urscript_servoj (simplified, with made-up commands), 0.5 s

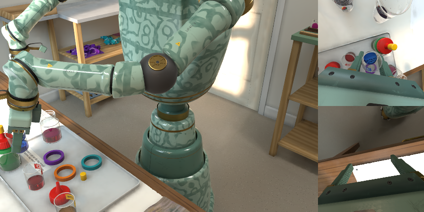R joints 27 77 -46 107 95 -85 52, 362 -441 45, 0 0 -100, 0 100 0, 110. L joints 69 6 -65 63 85 -90 -133, 586 -14 111, 18 -28 -94, -49 -86 16, 43. Torso joints 357. Base. Camera 807 701 588, -62 -60 -50, -69 72 0
right: servoj([0.4759, 1.3401, -0.7990, 1.8634, 1.6559, -1.4798, 0.9071])
right: rq_move(0)
left: servoj([1.1972, 0.1004, -1.1366, 1.0914, 1.4818, -1.5695, -2.3219])
left: rq_move(156)
set_torso([0.357])
set_base([0.000, 0.000, 0.0000])

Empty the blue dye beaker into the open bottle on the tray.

left: servoj([1.2571, 0.0509, -1.1499, 1.2881, 1.7195, -1.7673, -1.3942])
left: rq_move(165)
set_base([0.000, 0.000, 0.0001])
